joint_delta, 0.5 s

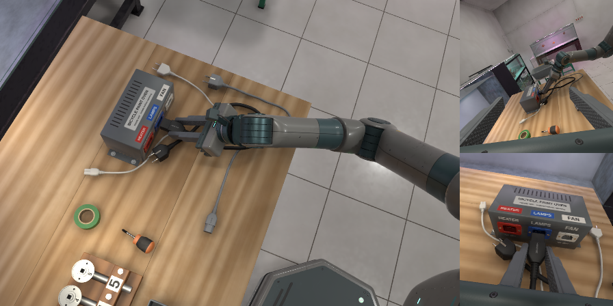R joints 29 29 -33 105 -163 68 31, 744 -219 60, 76 11 -64, 15 -99 0, 33. L joints 20 27 19 116 -80 88 -55, 553 244 306, 35 -92 -16, -91 -29 -31, 128. Torso joints 782. Camera 480 139 1073, 10 -34 -93, -87 -49 9

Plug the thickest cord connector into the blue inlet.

R507498500488505495495467 L500500500499500500500500
